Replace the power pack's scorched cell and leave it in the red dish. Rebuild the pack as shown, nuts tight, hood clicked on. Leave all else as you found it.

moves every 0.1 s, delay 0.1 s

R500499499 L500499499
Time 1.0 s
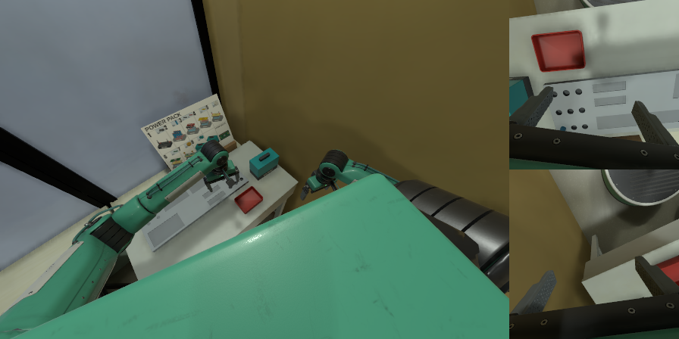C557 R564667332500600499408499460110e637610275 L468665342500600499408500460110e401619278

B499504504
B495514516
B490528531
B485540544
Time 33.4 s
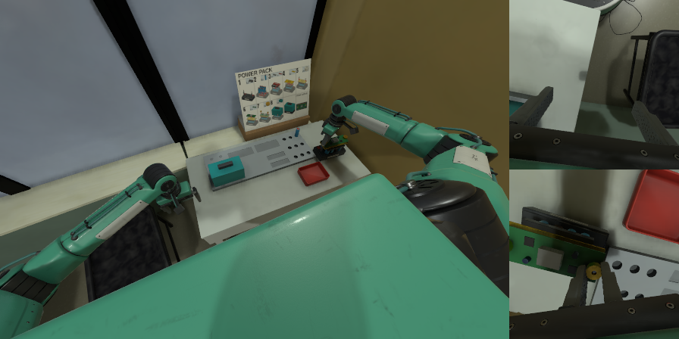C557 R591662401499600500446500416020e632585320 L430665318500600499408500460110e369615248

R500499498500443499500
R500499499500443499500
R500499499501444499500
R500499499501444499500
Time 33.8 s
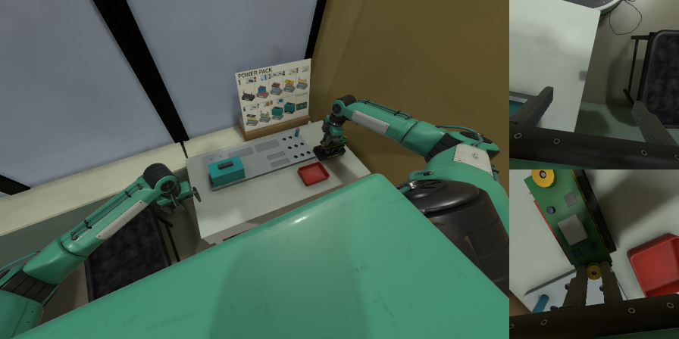C557 R591662401499600500527500404020e632584321 L430665318500600499408500460110e370615248

R500499499501443499500
R500499499501443499500
R500499499501444499500
R500499499500444499500
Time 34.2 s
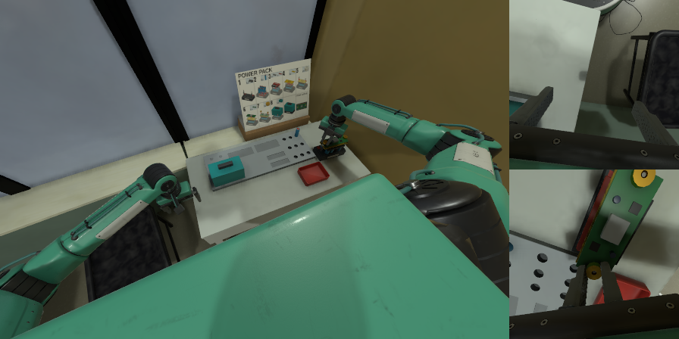C557 R591662401500600500590500456020e632583321 L430665318500600499408500460110e370615248

R500499499500443499500
R500499499500447499500
R500499499500467499500
R500499499500488500500
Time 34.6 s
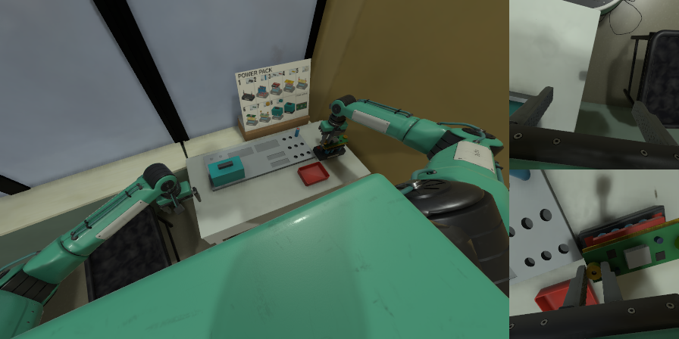C557 R591662401500600500597500525020e632582321 L430665318500600499408500460110e370615248

hold
hold
R499499499501500500510
hold
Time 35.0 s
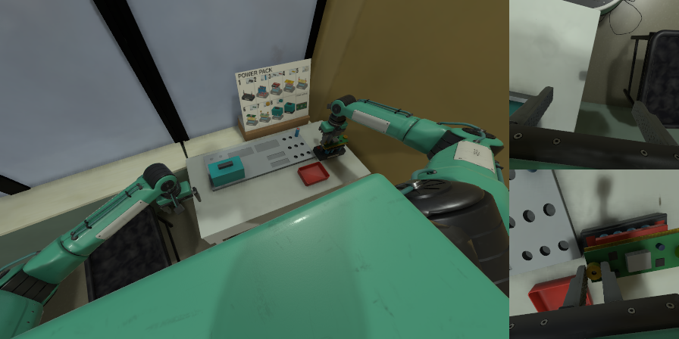C557 R591662401500600500596500527030e632582321 L430665318500600499408500460110e370615248

hold
hold
R500498499500504500500
R500498499500524500500e498500503
R500499498500544500500
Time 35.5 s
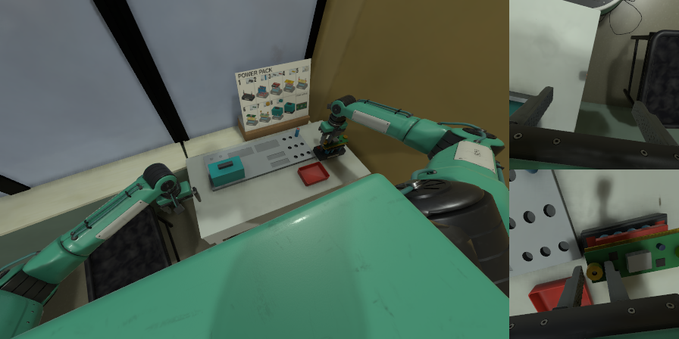C557 R591662401500600500598500520030e632582321 L430665318500600499408500460110e370615248

R500498498500554500500
R499498499500556500500
R499499499500557500500
R500499499500557500500
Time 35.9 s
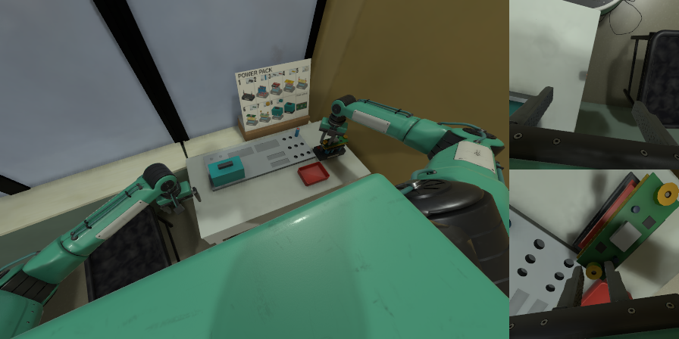C557 R591662401500600500576500435030e632583321 L430665318500600499408500460110e369615248

R500499498500556501500
R499499498501556501500
R499499498500557500500
R499498499500557500500
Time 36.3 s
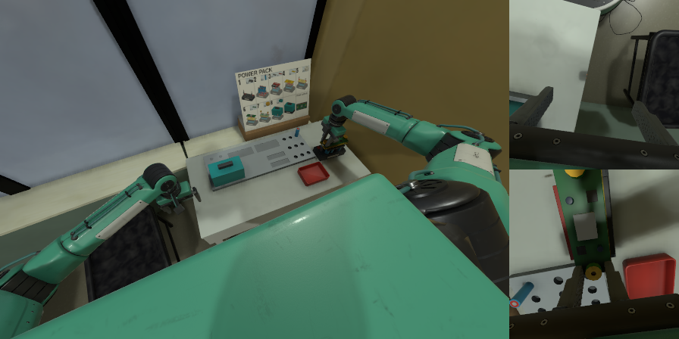C557 R591662401500600500513500401030e632584320 L430665318500600499408500460110e369615248

R500499499500556500500
R500499499500556500500e498502501
R500498499500557500500
R500498499500557500500
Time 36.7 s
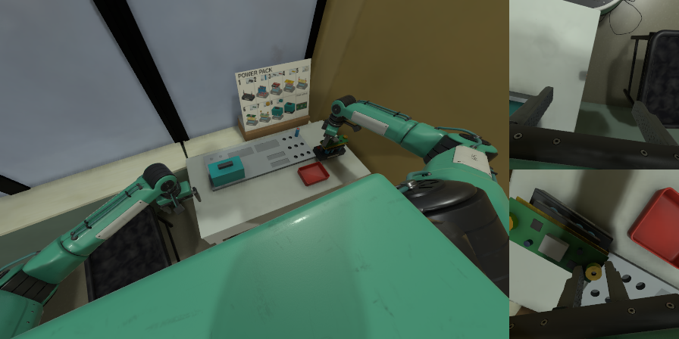C557 R591663401500600500434500425030e632585320 L430665318500600499408500460110e369615248

R499499499500556501500
R499499499501556500500
R500499498500557500500
R500498499500557500500
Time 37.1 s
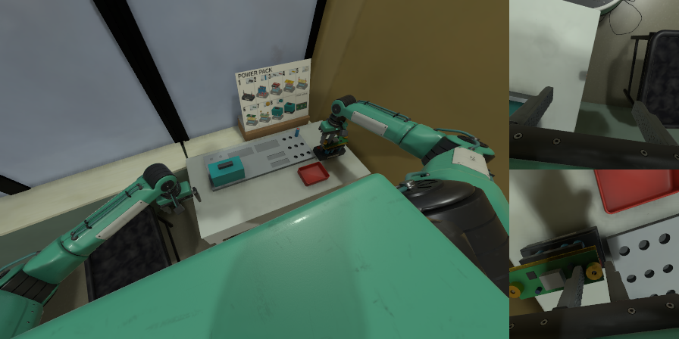C557 R591662401500600500401500510030e631588319 L430665318500600499408500460110e370615248

R500499499500556500500
R499499498501556500500
R499498499501557500500
R500498499501556501500
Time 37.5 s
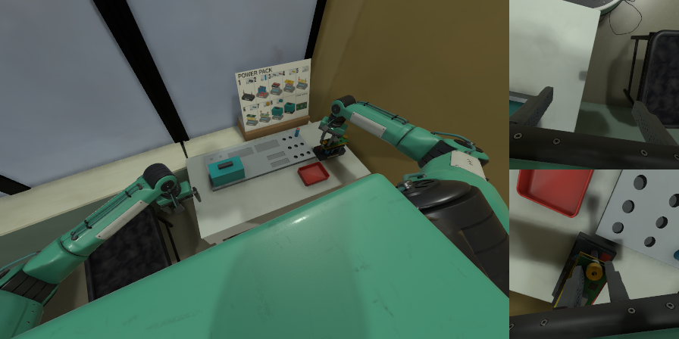C557 R591662401501600500442500581030e631591318 L430665318500600499408500460110e370615248

R500499499500556501500
R500499498500557500500e496507500
R499499498500557500500
R499498499501552500500
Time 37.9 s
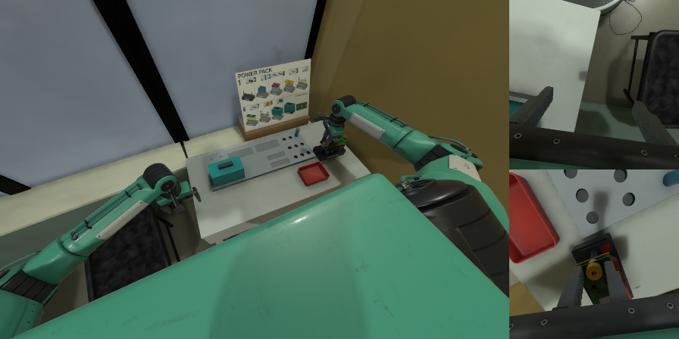C557 R591663401500600500512500599030e630594317 L430665318500600499408500460110e370615248

R499499499501533500500
R500499499500512500500
hold
hold
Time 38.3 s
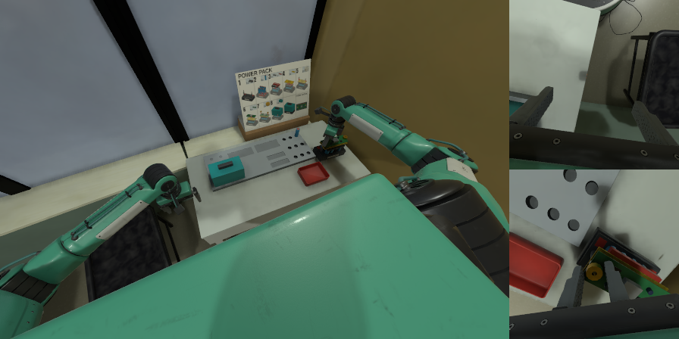C557 R591663401500600500550500587030e629595317 L430665318500600499408500460110e370615248

R500498498500500500471
hold
hold
hold
